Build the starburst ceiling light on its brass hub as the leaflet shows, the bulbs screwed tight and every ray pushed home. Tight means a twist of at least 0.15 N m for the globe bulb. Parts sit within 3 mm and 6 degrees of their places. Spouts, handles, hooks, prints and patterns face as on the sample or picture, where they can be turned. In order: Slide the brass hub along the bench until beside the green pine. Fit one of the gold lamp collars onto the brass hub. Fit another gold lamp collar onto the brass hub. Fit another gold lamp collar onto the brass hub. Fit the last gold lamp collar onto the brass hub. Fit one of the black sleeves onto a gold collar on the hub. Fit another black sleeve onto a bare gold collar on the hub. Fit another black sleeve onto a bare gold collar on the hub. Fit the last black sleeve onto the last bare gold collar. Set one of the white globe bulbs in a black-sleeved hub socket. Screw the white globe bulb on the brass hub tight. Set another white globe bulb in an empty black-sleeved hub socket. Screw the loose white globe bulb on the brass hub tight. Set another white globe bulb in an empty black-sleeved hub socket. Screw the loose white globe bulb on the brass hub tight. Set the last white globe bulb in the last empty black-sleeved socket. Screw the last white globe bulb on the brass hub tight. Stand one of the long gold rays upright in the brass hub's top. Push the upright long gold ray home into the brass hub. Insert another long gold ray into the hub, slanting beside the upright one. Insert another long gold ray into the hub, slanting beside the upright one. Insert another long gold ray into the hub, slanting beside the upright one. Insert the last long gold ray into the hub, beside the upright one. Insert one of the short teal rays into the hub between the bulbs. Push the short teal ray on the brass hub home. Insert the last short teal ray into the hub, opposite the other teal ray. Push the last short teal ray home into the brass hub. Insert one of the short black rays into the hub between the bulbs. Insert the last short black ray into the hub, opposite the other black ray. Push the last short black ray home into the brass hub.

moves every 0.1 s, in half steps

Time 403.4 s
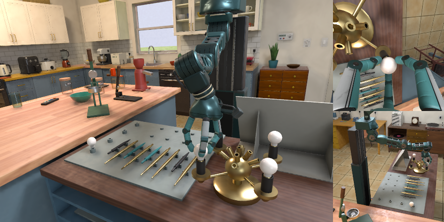C519 R523575391484597479410477464037t500473653i523513653m476514653e539515459

R501502497500578500500t500508497
R503500495500602500500
R503500495500612500500t500508497
R501500496500616500500
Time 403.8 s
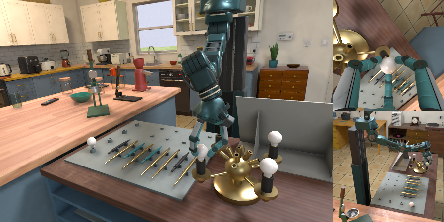C519 R523575391474597496409477535036t500474652i523513652m477513653e542525461

R501500496500618500500t500509496i489494495m512493494
R499500496498618501500t500510496i488493495m514492494
R499500496498618501500t500511496i487492494m515491493
R497500497500618500500
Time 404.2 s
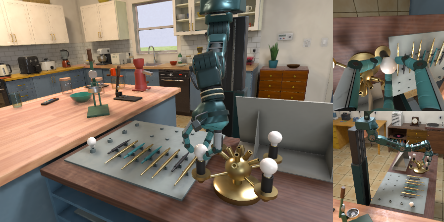C519 R523575391480597517467477592036t500474652i522513652m477513652e546526461

R497500497500616500500
R499500498498584501500
R499500498498538501500
hold
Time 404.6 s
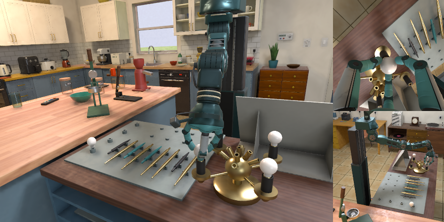C519 R523575391491597524514477596036t500474652i522513652m477513652e547520458

Rt500510496i488493495m514492494
Rt500506498i492496497m509494496
Rt500503499i496498499m504497499
Rt500499500i499500500m500500501
Ri501500500m499500500
R500500500t500499500i501501500m499501500
Rt500498500i502501499m498501499
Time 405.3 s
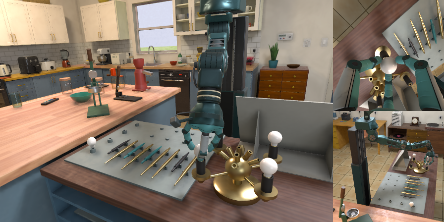C519 R523575391490597524513478597040t500472652i524514653m475514653e547520458

R500500500500498500500t500496499i503502499m497502499
R503500501500466500500t500494500i505503500m495503500
R504502505500420500500m496502500
R504502505500392500500
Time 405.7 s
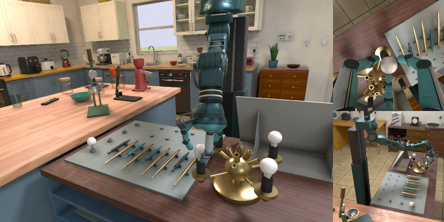C519 R523575391484597521487477597050t500467652i529517652m471517653e547524460

R501500504500384500500
R501498504500382500500t500499500
R499500504500382500500
R499500503500382500500
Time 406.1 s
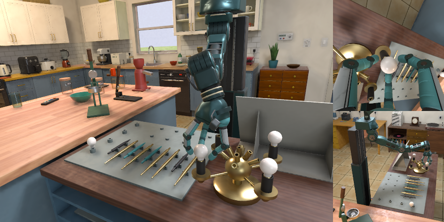C519 R524575391474597504425477562052t500466652i530517652m470517653e544528462

R499500503501382497500
R497500503501392497500
R499498503500408500500
R498500501500418500500
